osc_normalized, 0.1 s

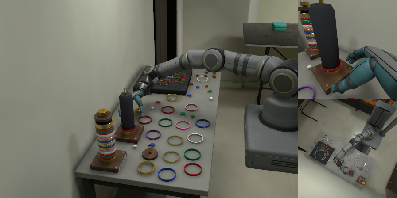R 610 -35 55, -25 70 -67, 90 42 10, 67, tips 13 0 105, 18 79 106, 4 80 106. Base. Camera 262 980 709, 23 -85 -48, -97 -24 -4

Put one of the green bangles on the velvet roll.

[-0.122, -0.075, -0.016, -0.001, 0.001, 0.029, -0.66, 0.000, 0.000, 0.000, 0.000, 0.000, 0.000, 0.000, 0.000, 0.000, 0.000, 0.000, 0.000]
